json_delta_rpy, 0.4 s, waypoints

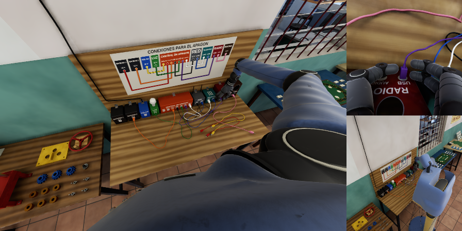R 709 -747 38, -3 15 -99, 0 99 15, 25, tips 0 -24 159, 15 23 160, -15 24 160. Base. Head -20 54. Camera 125 -36 879, 55 -20 -81, -34 -94 0

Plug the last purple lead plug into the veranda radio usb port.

{"arm": {"position": {"x": -4.9, "y": -1.3, "z": 13.5}, "rotation": {"roll": -0.4, "pitch": 0.3, "yaw": -1.0}, "grip": 0.16, "thumb": {"thumb_x": 0.0, "thumb_y": 0.8, "thumb_z": -0.1}, "index": {"index_x": 0.0, "index_y": -0.5, "index_z": 0.1}, "middle": {"middle_x": 0.0, "middle_y": -0.1, "middle_z": 0.1}}}
